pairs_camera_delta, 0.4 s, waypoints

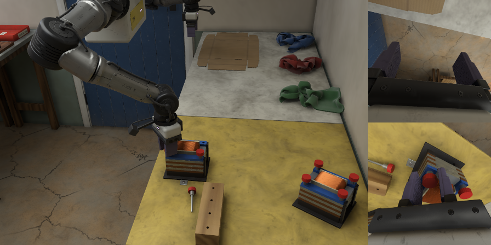R -50 80 1150, 4 84 54, -48 -46 75, 30. L 42 -460 1859, 4 84 54, -13 54 -83, 94. Base. Camera 793, -4 -84 -54

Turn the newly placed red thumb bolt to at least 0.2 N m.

R: position x=+0 y=+0 z=+1 rotation rx=-2.3 ry=-43.9 rz=-28.1 | L: position x=+0 y=+0 z=+0 | base forward=+0 left=+0 turn_left=+0.0
